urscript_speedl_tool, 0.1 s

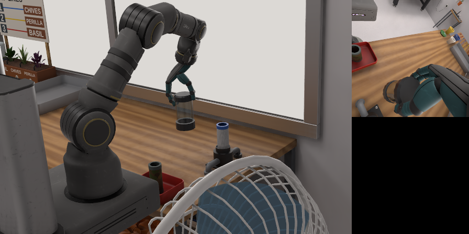R -12 529 1544, 30 94 -14, -85 33 40, 51, tips 13 8 104, 18 72 105, 3 71 106. Base. Camera 1528, -2 35 93, 100 7 0

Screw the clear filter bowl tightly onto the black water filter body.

speedl(in_tool([-0.035, -0.205, 0.032, 0.00, -0.25, -0.75]), a=5)
rq_move(139)
set_thumb([0.000, 0.000, 0.000])
set_index([0.000, 0.000, 0.000])
set_middle([0.000, 0.000, 0.000])
set_base([0.000, 0.000, 0.00])
